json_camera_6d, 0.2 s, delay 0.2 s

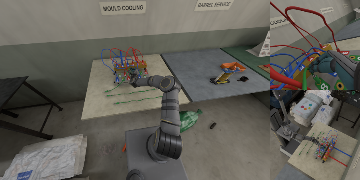R -40 -202 875, -62 -44 65, 77 -50 39, 0, tips 13 37 105, 22 42 106, 5 41 107. Base. Head -9 52. Camera 675, 0 -62 -78
{"arm": {"position": [-0.040, -0.202, 0.875], "rotation": [-0.150, -0.744, -0.651, 0.771, -0.500, 0.394], "gripper": 0.000, "thumb": [0.013, 0.037, 0.105], "index": [0.022, 0.042, 0.106], "middle": [0.005, 0.041, 0.107]}, "base": [0.000, 0.000, 0.000], "head": [-0.149, 0.899]}

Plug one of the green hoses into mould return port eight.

{"arm": {"position": [-0.044, -0.204, 0.881], "rotation": [-0.149, -0.744, -0.651, 0.770, -0.500, 0.396], "gripper": 0.000, "thumb": [0.019, 0.079, 0.079], "index": [0.013, 0.022, 0.094], "middle": [0.001, 0.020, 0.091]}, "base": [0.000, 0.000, 0.000], "head": [-0.149, 0.899]}
